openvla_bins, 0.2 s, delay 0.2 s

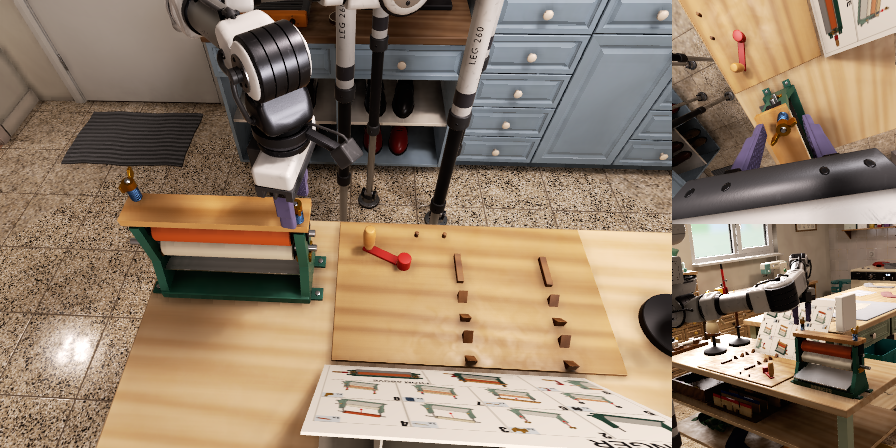R -59 -28 599, 2 60 80, -23 78 -58, 51. Base. Camera 707, -2 -60 -80

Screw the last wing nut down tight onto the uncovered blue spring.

128 128 128 125 74 56 118 128 128 128
